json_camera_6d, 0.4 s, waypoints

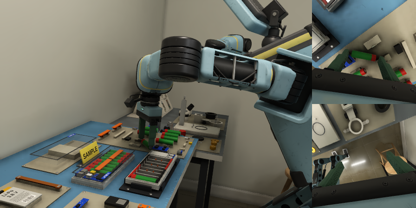R 461 -125 1650, -9 98 18, 40 -13 91, 110. L -34 121 1030, -9 98 18, -44 -20 88, 75. Base. Camera 341, 9 -98 -18
{"right": {"position": [0.461, -0.125, 1.650], "rotation": [-0.912, -0.157, 0.380, 0.400, -0.131, 0.907], "gripper": 0.110}, "left": {"position": [-0.034, 0.121, 1.030], "rotation": [-0.896, -0.001, -0.445, -0.436, -0.203, 0.877], "gripper": 0.075}, "base": [0.000, 0.000, 0.000]}

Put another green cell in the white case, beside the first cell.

{"right": {"position": [0.461, -0.125, 1.650], "rotation": [-0.912, -0.157, 0.380, 0.400, -0.131, 0.907], "gripper": 0.110}, "left": {"position": [-0.035, 0.126, 1.031], "rotation": [-0.895, -0.002, -0.446, -0.436, -0.204, 0.877], "gripper": 0.075}, "base": [0.000, 0.000, 0.000]}
